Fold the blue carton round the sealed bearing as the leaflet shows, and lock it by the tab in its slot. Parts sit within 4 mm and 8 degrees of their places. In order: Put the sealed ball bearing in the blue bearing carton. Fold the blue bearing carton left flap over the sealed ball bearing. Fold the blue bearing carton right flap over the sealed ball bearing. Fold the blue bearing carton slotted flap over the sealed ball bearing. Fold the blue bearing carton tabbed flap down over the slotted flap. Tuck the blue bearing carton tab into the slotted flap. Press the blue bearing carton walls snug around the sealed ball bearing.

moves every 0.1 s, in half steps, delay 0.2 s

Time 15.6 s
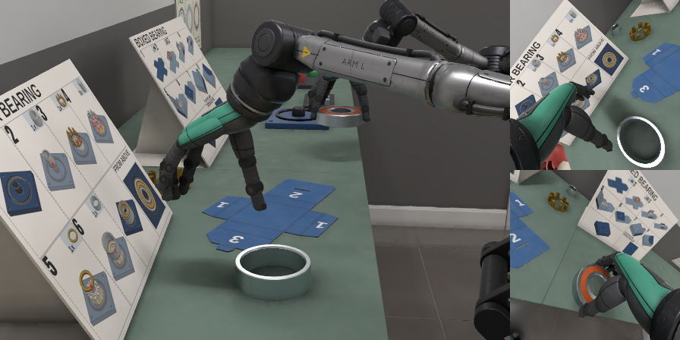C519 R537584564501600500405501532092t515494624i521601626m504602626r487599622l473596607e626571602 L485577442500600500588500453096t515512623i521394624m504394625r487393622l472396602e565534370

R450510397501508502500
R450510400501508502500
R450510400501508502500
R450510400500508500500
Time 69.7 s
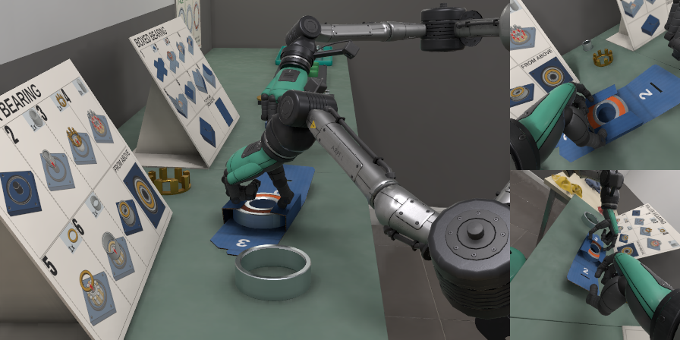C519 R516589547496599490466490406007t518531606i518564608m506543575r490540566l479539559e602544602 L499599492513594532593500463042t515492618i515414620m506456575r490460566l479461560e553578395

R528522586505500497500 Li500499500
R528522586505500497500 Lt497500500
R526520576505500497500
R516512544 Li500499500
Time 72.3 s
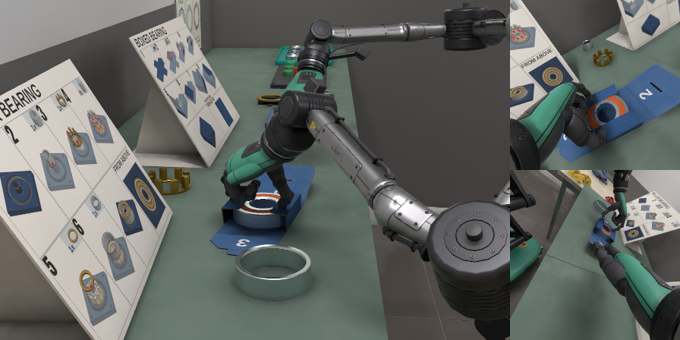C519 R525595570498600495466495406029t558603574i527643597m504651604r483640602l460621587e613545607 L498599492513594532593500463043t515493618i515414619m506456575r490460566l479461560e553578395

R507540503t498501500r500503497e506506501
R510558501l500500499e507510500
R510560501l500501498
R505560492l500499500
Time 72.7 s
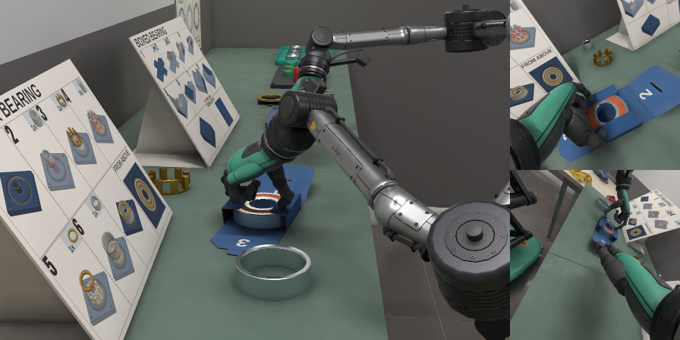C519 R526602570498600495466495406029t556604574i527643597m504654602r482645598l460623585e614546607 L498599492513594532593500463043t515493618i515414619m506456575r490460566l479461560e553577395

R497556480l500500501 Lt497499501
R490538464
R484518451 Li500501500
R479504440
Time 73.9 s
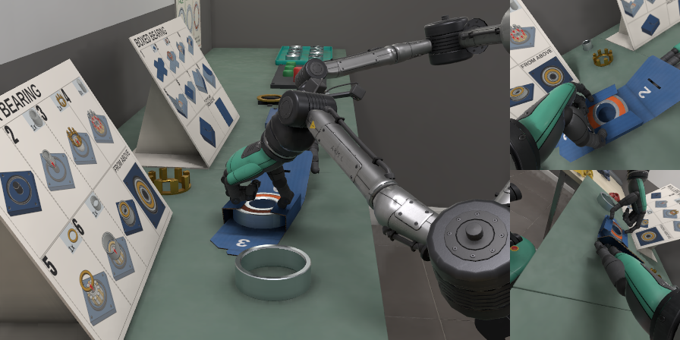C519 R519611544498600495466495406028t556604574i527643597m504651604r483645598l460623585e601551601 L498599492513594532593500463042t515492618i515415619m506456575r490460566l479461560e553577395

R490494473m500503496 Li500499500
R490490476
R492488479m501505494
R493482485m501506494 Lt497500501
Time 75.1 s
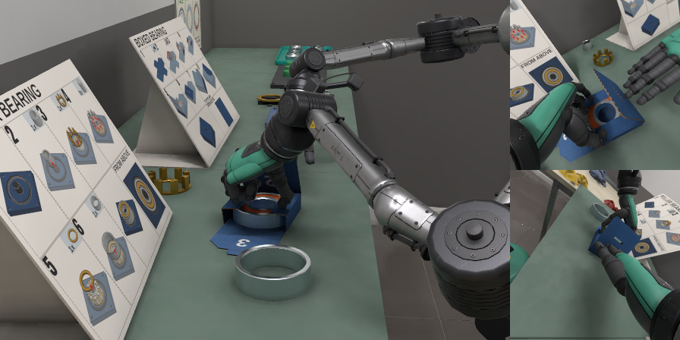C519 R515603533497600492466491406030t556604574i527643597m504656599r483645598l460623585e597550598 L498599492513594532593499463042t515492618i515414619m506456575r490460566l479461560e553577395

Rm500499501
Lt497501500
Rm500499501 Lt497500500
hold
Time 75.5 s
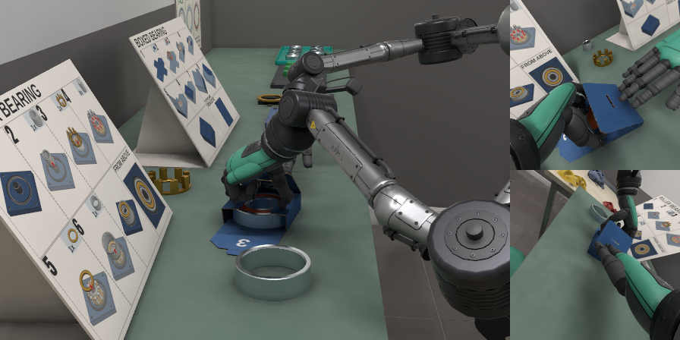C519 R515604531497599490466489407030t556604574i527643597m505655600r483645598l460623585e596550597 L498599492513594532593500463042t515493618i514414619m506456575r490460566l479461560e553577395

R497502499 L499514498500498500500t499496496i501503494
R496504498m500499502 L496504490500494500500t501490489i502509488
R496506493m500498502 L490492480498492501500t502487490i502512490
R497508492506500499500m499499501 L486480466499500503500t502490493i501511495
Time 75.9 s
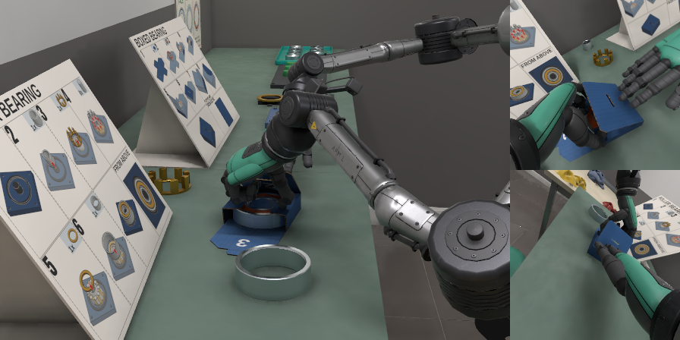C519 R514604531497599490466489407030t556604574i527643597m505655600r483645598l460623585e596550597 L498600492513594532594499465035t515488613i516419613m506456575r490460566l479461560e554577394

R499506491511500498500m499500500 L487478456498514504500t501492498i501509499
R499504491516500495500m498498502 L487482452496530505500t501490499
R497502492521498492500 L486484455494542509500i501505500
R497502495524500490500 L487488461492548510500t500500499i500502499m500500499
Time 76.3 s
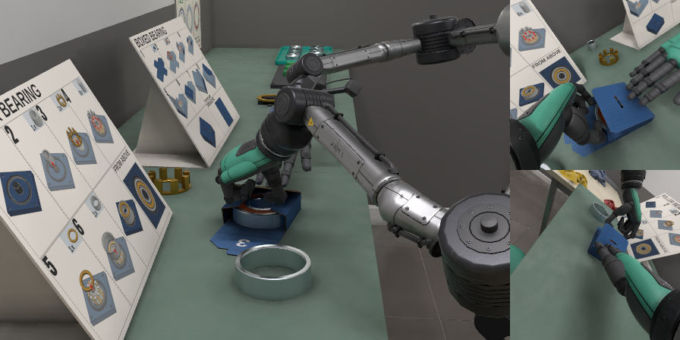C519 R514605530497600494466494406030t556604574i527643597m505655600r483645598l460623585e594549596 L496596484513595529590501457016t517475607i517432608m506456575r490460566l479461560e555572389

R498502497524500492500m499498503 L491492466493552511500t500496497i502512495m500500497r500500498l500500498
R499504498517500494500m499497504 L492492468493552511500t500503500i500502500m499500500r499500500l500501500
Rm498495505 L491492466494552513500t501498501m500500501r500500501
R499512498507500496500 L490498469496552512500t501495499i501503499m500499500r500500499l501500500
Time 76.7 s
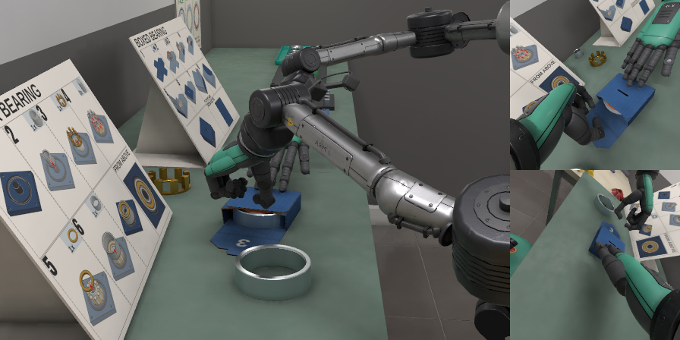C519 R514603530501600505466505406031t556604574i527643597m505656599r483645597l460623585e590546594 L494594476513597520570505429008t517471605i518440605m506457573r490460565l479461559e555566385

Rm498494506r499500500 L489504471497552511500t500501501i500499501m500500499r500500499
Rm498493508 L491508475502554511500t500500501m500500501r500500501l500499500
Rm498492509 L494512478505554511500r500500501l500500501
Rm498492509 L492514479507554512500m500500501
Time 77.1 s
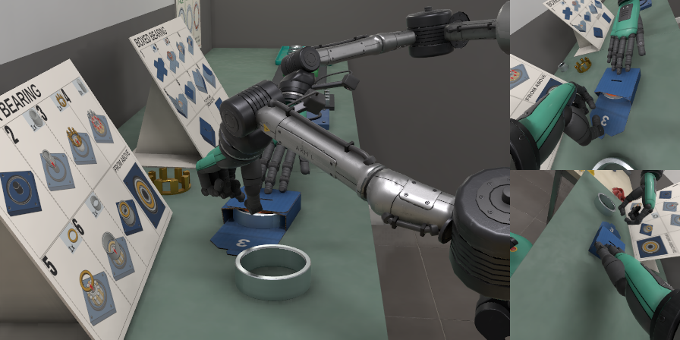C519 R514603530501600505466505406030t556604574i527643597m505655599r482645597l460623585e590546594 L492594470511598514540508409009t518471606i518437608m506456573r490460565l479461559e554566385

Rm498492509 L492516479507552512500
Rm498492509 L492514479506552510500
Rm498492510 L494516478505552511500
Rm498494508 L492516479505550511500
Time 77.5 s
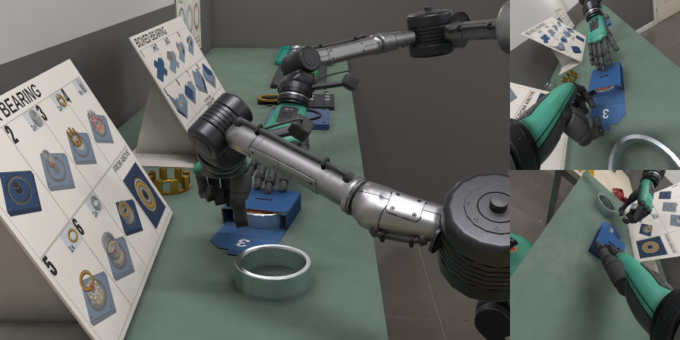C519 R514603529501600505466505406030t556604574i527643597m505655600r482645597l460623585e590546594 L491596466508599515504515401008t518470607i518436608m506456574r490460566l479461560e552569389

Rm498493508 L492522484505544509500
Rm498494507 L494532490504532507500
L497538495502518503500
Rm498493508 L499526498498508501500
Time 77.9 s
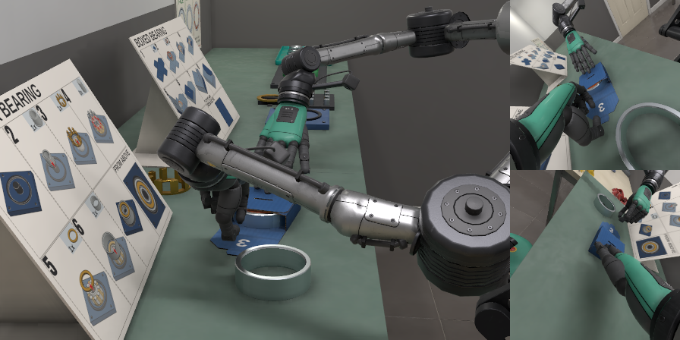C519 R514603530501600505466505406030t556604574i527643597m505655600r482645597l460623585e590546594 L489601463505598517473518405008t518470607i518436608m506456574r490460566l479461560e548571394

Rm497491509 L499510498
hold
Rm497492509
Rm498491509
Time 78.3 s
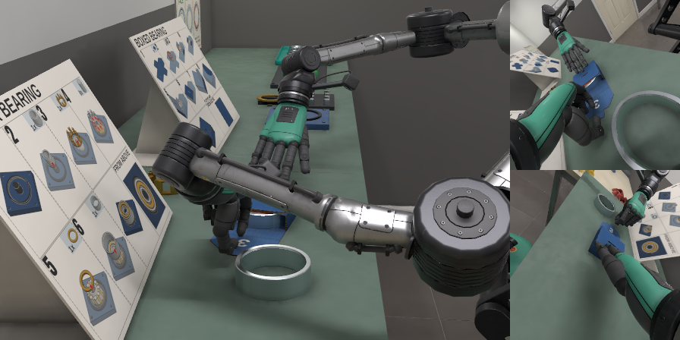C519 R514603529501600505466504406030t556604574i527643597m504655600r482645597l460623585e590546594 L489604463506598516470517406008t518470607i518436608m506456574r490460566l479461560e548572395

Rm498491510
hold
Rm498491510 L497502499
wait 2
L493518500
L489532502
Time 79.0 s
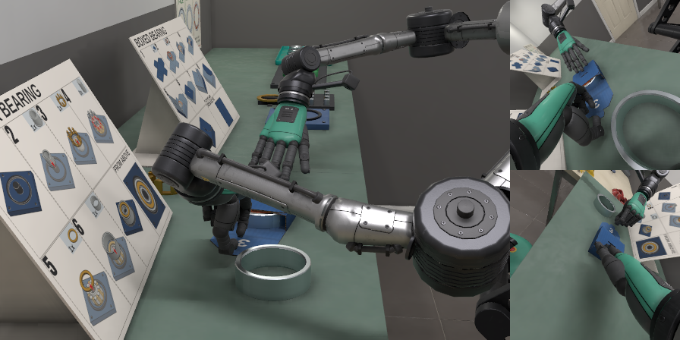C519 R514603529500600504466504406030t556604574i527643597m504654601r482645597l460623585e590546594 L489604463505599516470517406008t518470607i518436608m506456574r490460566l479461560e548572395

L492536503
L497528502
L498516501
Lt500501501
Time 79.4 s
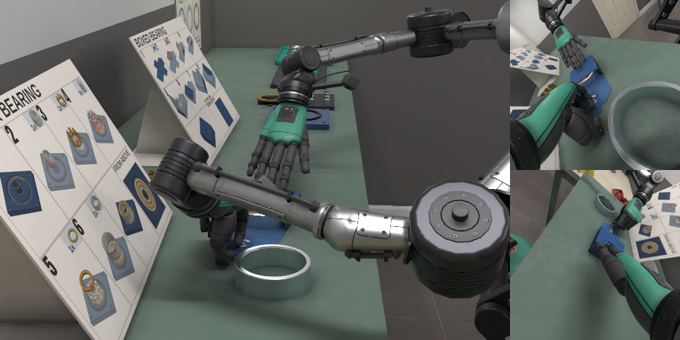C519 R514603529500600504466504406030t556604574i527643597m504654601r482645597l460623585e590546594 L488609463505598517470517406008t518469606i518436608m506456574r490460566l479461560e548573397

Rm498491509 Lt500502501
hold
L500512500502500499500t500502502
Rm499490510
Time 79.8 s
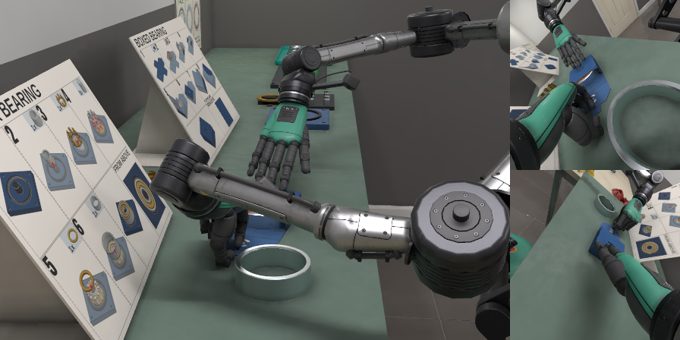C519 R514603529500600504466504406030t556604574i527643597m504654601r482645597l460623585e590546594 L488609463505599516470517406008t518469605i518436608m506456574r490460566l479461560e548573397

Lt500502503
L499510503t500503503
L501506509
Rm499490510 L502504515
L504506518
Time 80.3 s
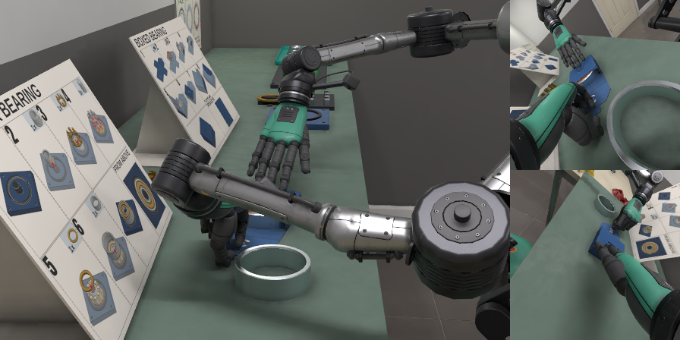C519 R514603529500600505466504406029t556604574i527643597m504654601r482645597l460623585e590546594 L488609464505599516470517406009t517470606i518436608m506456574r490460566l479461560e548573397

Rm499489510 L502506515
R501514502 Lt501501502
Rm499489511 Lt501500501
Rm499488511 Lt501499501
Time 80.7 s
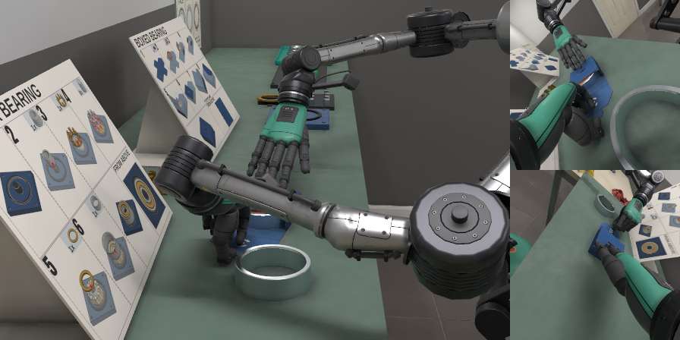C519 R514603529500600504466504406029t556604574i527643597m504653602r482645597l460623585e590546594 L489608465505599516470517406011t517472607i518436608m506456574r490460566l479461560e548574398

Lt501499500
Rm499488512 Lt501498500
L501506506499498498500
L501504506496498500500t500497500
Rm500489511 L503502508486500504500
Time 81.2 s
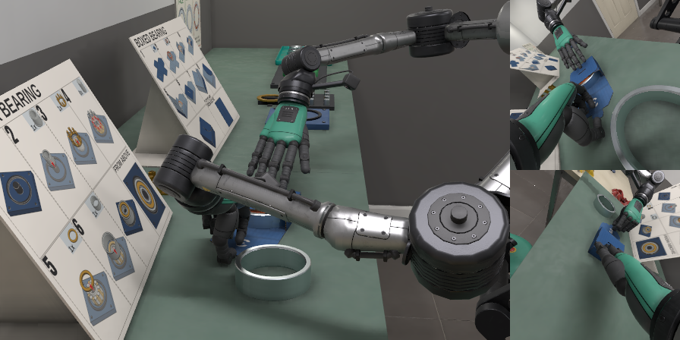C519 R514603529500600504466504406029t556604574i527643597m504653602r482645597l460623585e590546594 L489608466504599516471516406011t518473608i518436608m506456574r490460566l479461560e548574398

L501500509474502507500t501496499
Rm499490511 L502498511466500509500t501495499
L501494513466500509500t501494498
L504494514469500510500t500493497
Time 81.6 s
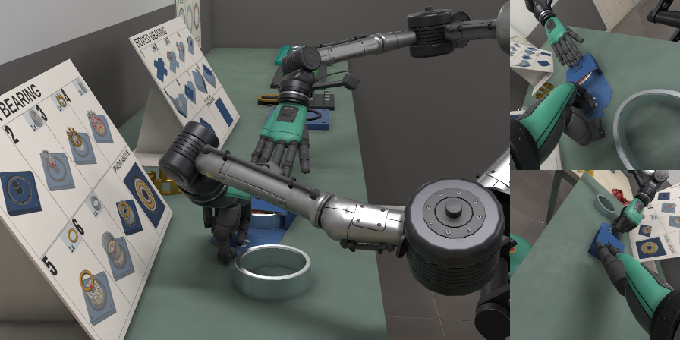C519 R514603529500600504466504406029t556604574i527643597m505653602r482645597l460623585e590546594 L489609466500600500470501405012t518473609i518436608m506456574r490460566l479461560e546572398

Rm499491510 L503494517473500510500t500492496
L505498520483500506500
Rm499489511 L505500523492500503500t500491495
L506504525503502498500t500490495
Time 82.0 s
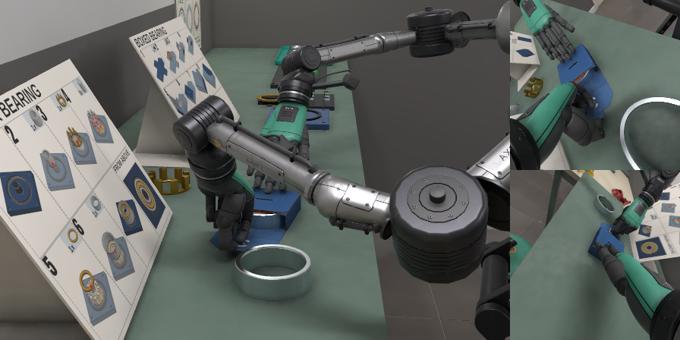C519 R514603529500600504466504406029t556604574i527643597m504653603r482645597l460623585e590546594 L489607467494598482472481406013t518474608i518436608m506456574r490460566l479461560e543570401

Rm499491509 L506512522513502494500t500490495
Rm500492508 L503514512521500492500t500494497
L500510504527500490500t500498499
Rm499491509 L498508501528500492500t500501501
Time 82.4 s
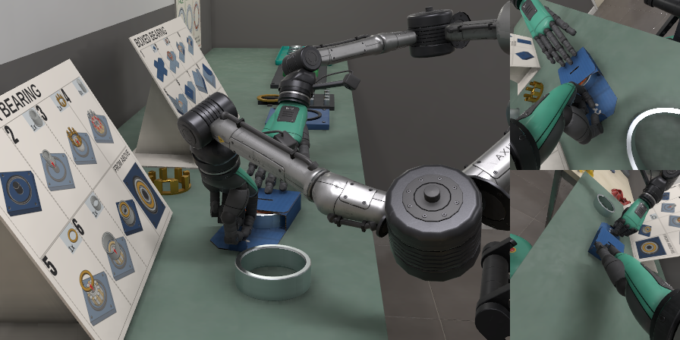C519 R514603530500600504466504406030t556604574i527643597m505655601r482645597l460623585e590546594 L490608471497599489470488405003t518464602i518436608m506456574r490460566l479461560e543571402

L498508501524500492500t500503503
Rm499490509 L498506501514500496500t500505504
Rm499489510 Lt500505503
L500502500502500499500t500505503
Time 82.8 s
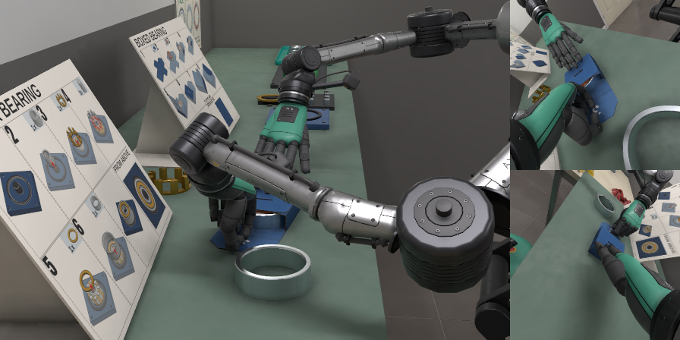C519 R514603529501600505466504406029t556604574i527643597m504654601r482645597l460623585e590546594 L491609472501600505470505405004t518466604i518437608m506456574r490460566l479461560e546574400

Rm499488511 Lt500505503i499499500
L499504498t500505503
L496498498503500498500
L491484496513500494500t500505503
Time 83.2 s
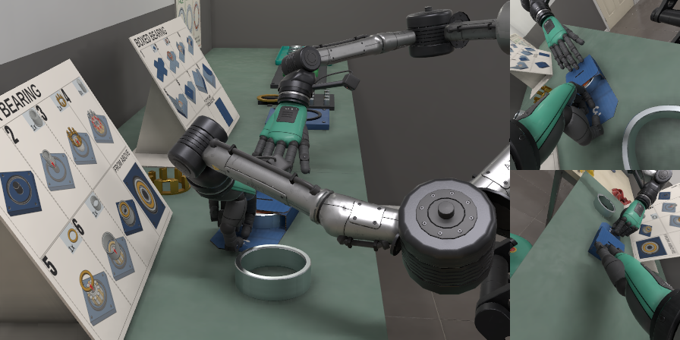C519 R514603529501600505466505406029t556604574i527643597m504653601r482645597l460623585e590546594 L491609472501600506470506405007t517468605i518436608m506456574r490460566l479461560e546574400

L479478489517500494500
L466484479516500495500
L463500478510500496500t500498499
L474518485
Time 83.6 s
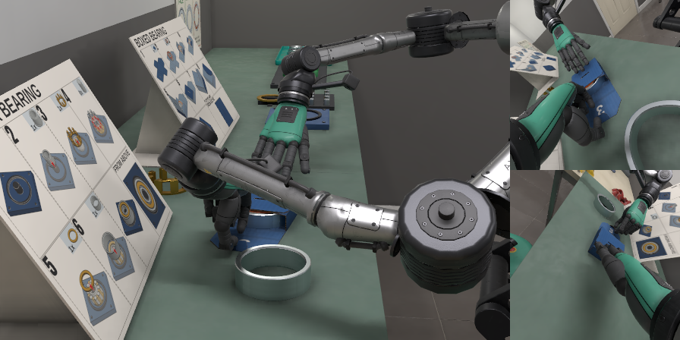C519 R514603529500600505466504406029t556604574i527643597m504653601r482645597l460623585e590546594 L486605469505599516471517406012t517473608i518436608m506456574r490460566l479461560e545573401

Rm499490511 L488526496500500500500
L497520502t500499499
Rm499489512 L501510509
L503506512
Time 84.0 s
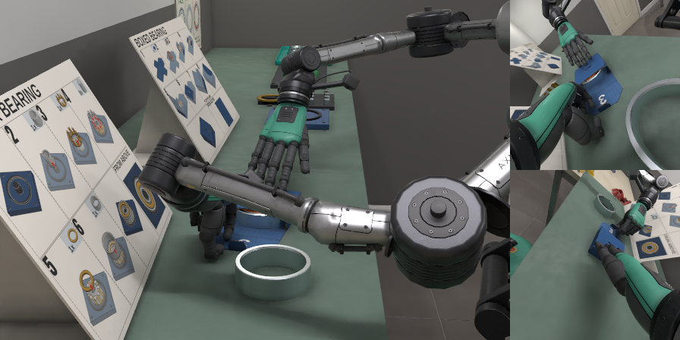C519 R514603529500600505466504406029t556604574i527643597m504654601r482645597l460623585e590546594 L484609468505598517471518406009t517470606i518436608m506456574r490460566l479461560e544574403

Rm500489512 L503506517
L503506517
L504506514
Rm499491510 L502506511
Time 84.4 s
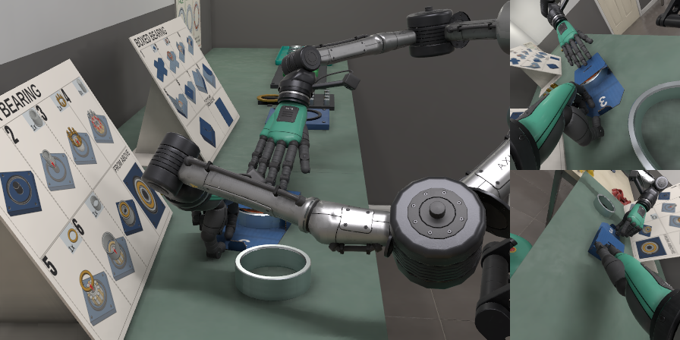C519 R514603529500600504466504406029t556604574i527643597m504654602r482645597l460623585e590546594 L484609471505599517471517406010t517471606i518436608m506456574r490460566l479461560e544574404

Rm499490510 Lt500498500
hold
Lt500497500
hold
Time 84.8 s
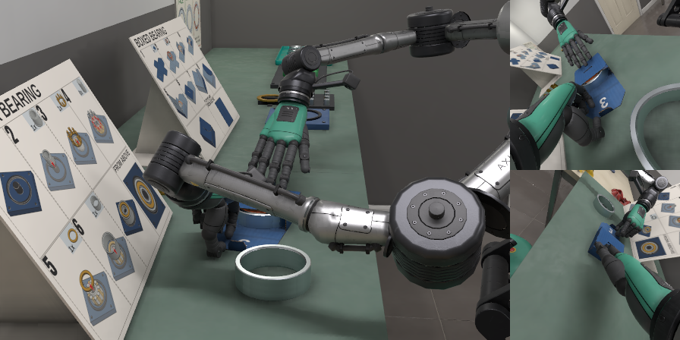C519 R514603529500600504466504406029t556604574i527643597m504653602r482645597l460623585e590546594 L485609471505599517471517406011t517472607i518436608m506456574r490460566l479461560e544574404

Rm500491509 L501506506
L501504506t500496500
L501500506
L503496508t500495499e498494497
L503492508
Rm499490510 L501488509t501493498
L502486511t501493497
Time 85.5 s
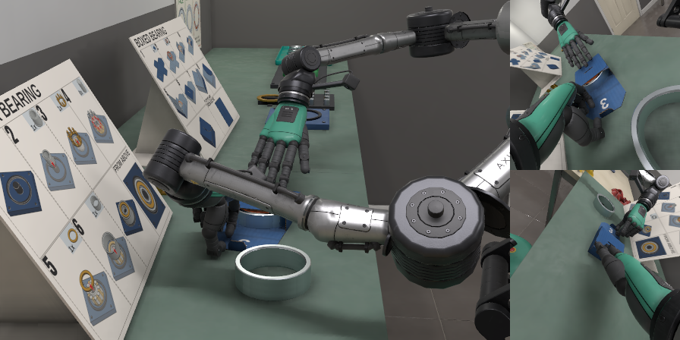C519 R514603529500600504466504406029t556604574i527643597m505654602r482645597l460623585e590546594 L485608471505599516471517406012t517473608i518436608m506456574r490460566l479461560e544573403

Rm498489510 L502486511t501492497
L503486512t500491496
L504484514
Rm499489510 L504480518t500490496
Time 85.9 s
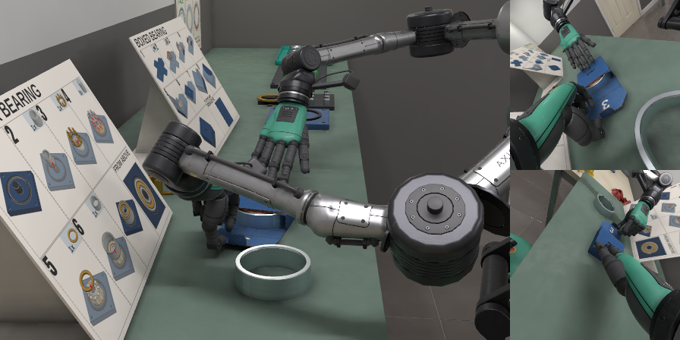C519 R514603529500600504466504406029t556604574i527643597m504653602r482645597l460623585e590546594 L485605472505598517471517406012t517473608i518436608m506456574r490460566l479461560e543573403

Rm499489510 L506478522t501490496
Rm499488511 L508480528
L508482528t501492498
Rm499489511 L508488528
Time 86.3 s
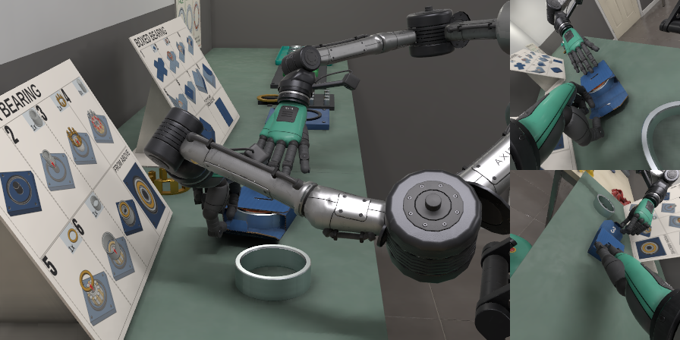C519 R514603529500600504466504406029t556604574i527643597m504652602r482645597l460623585e590546594 L486600475505598517471518406007t517468604i518436608m506456574r490460566l479461560e543572404

L505492516t501497501
L494486475497500499500
L485478430496500500500t502501502
Rm499489512 L478478400491500501500t500504502
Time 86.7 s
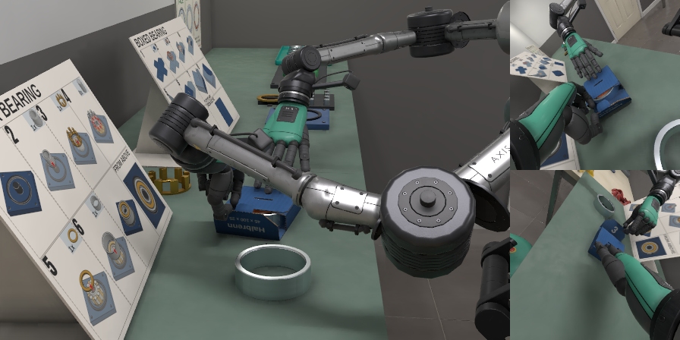C519 R514603529500600504466504406029t556604574i527643597m504653601r482645597l460623585e590546594 L486597476505599516470517406003t518464604i518436608m506456574r490460566l479461560e542571405

L482486391487500498500t499505502
L482492391485500498500t499504501
Rm499490510 L483494393485500498500
L485496392483500499500t500501500
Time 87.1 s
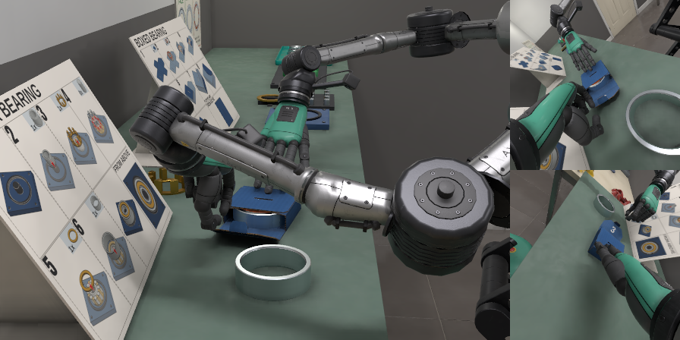C519 R514603529500600504466504406029t556604574i527643597m504653602r482645597l460623585e590546594 L482594452505600508470509405008t517469606i518436608m506456574r490460566l479461560e543566397

L487496400483502499500t500501500
L491498435
L494500475
hold
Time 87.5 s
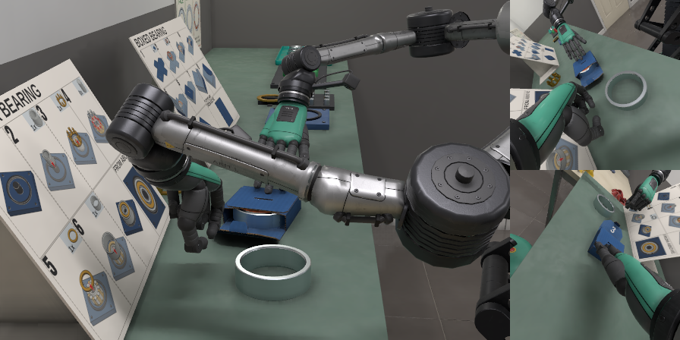C519 R514603529500600504466504406029t556604574i527643597m504653602r482645597l460623585e590546594 L480593435505600499470501405009t517470606i518436608m506456574r490460566l479461560e544561393

L498500501
hold
Lt504498501i500498501m500500501
Lt524486502i498481509m499499514r500501505l500500501
Lt542469495i502449507m497470546r498491535l500500514
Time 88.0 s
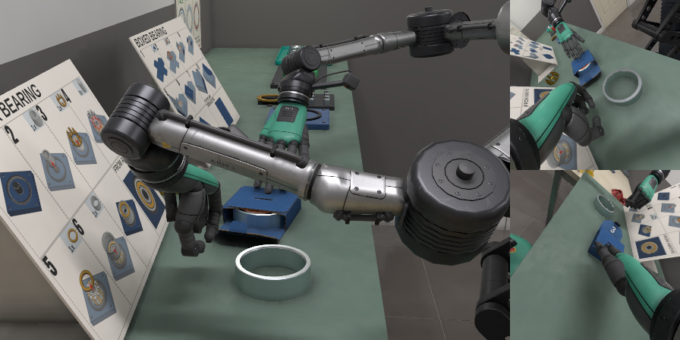C519 R514603529500600504466504406029t556604574i527643597m504653602r482645597l460623585e590546594 L480593435505600499470500405009t518470606i518436608m506456574r490460566l479461560e544561393

Rm499490509 Lt542453482i506437495m497417543r494449553l492479540
Lt521447470i507446480m499400511r493405529l482436536
Lt496455471i508472482m501429483r495413498l478421508
Rm499489510 Lt488474482i505488489l488442484
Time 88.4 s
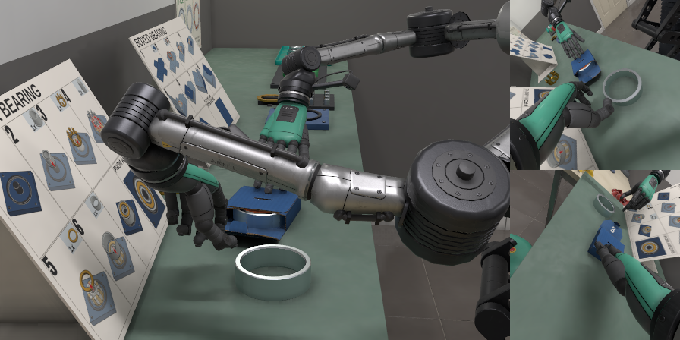C519 R514603529500600504466504406029t556604574i527643597m504653602r482645597l460623585e590546594 L480593435505600499470500405030t566432598i520376612m503399628r486430617l476451592e544561393

Rm499489511 Lt489488492m501490492r500486490
Lt494497500m500495496r500492492l502493493
Rm499489511 L502518499497500499500t497499501m500496496r500494494
L511548498494500494500
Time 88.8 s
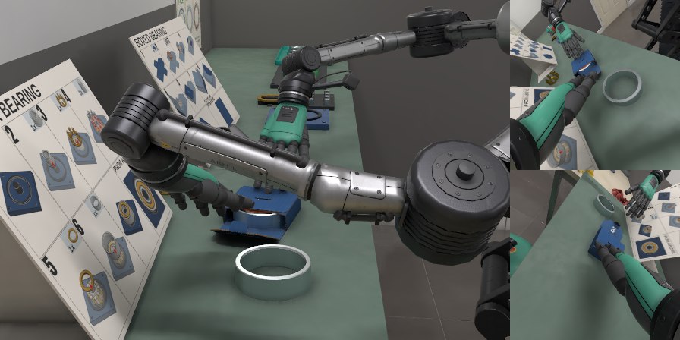C519 R514603529500600504466504406029t556604574i527643597m504653602r482645597l460623585e590546594 L480593435505600499470500405028t557396573i526356597m504349605r483359602l459379586e544561393

L515570502491500494500m500498498e511514495
Rm499489512 L516576511490498492500e507516500
L515560524492500495500
Rm499490511 L512532535496500498500t501500500
